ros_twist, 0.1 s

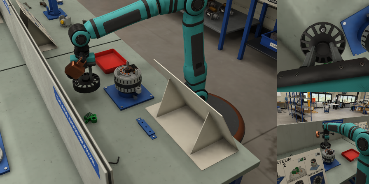R 688 40 119, -1 0 -100, -100 7 1, 39. Base. Camera 765 1186 894, -23 -76 -61, -96 29 -1

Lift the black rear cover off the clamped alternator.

twist: {linear: {x: 0.019, y: -0.003, z: -0.124}, angular: {x: 0.00, y: 0.00, z: 0.00}}
gripper: {position: 0.029}
cmd_vel: {linear: {x: 0.000, y: 0.000}, angular: {z: 0.00}}
